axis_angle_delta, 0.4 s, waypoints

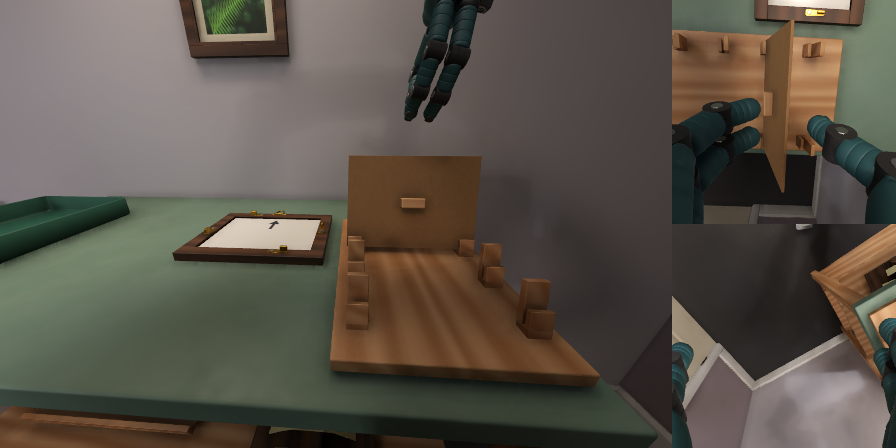R 264 -262 1077, 1 0 -100, 16 99 0, 126, tips 0 -75 146, 12 74 147, -12 74 147. L 516 79 1009, -7 19 -98, 93 36 0, 33, tips 0 25 146, 12 -24 146, -12 -25 147. Base. Head 25 23. Camera 184 38 981, 84 39 -39, 42 -91 0

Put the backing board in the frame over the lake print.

right position: 0.0 0.1 0.0
left position: 0.2 0.0 -1.1; rotation: -0.93 -0.36 -0.06 3.7; gripper: 2.5; thumb: 0.0 -0.6 0.0; index: 0.0 0.3 0.1; middle: 0.0 0.5 0.0
base: 0.0 0.0 0.0
